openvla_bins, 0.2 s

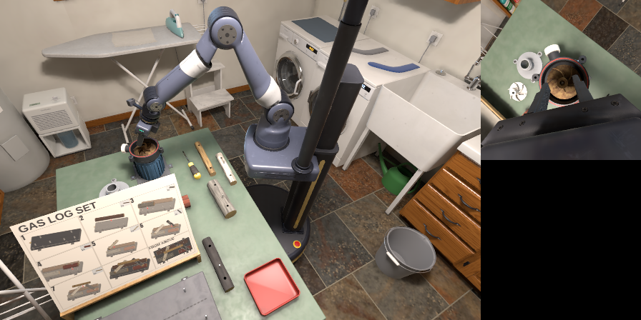R -401 -88 1046, -46 56 69, 14 -72 68, 47. Base. Camera 1724, 5 -68 -74

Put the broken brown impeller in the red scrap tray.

127 137 137 128 128 128 98 128 128 128
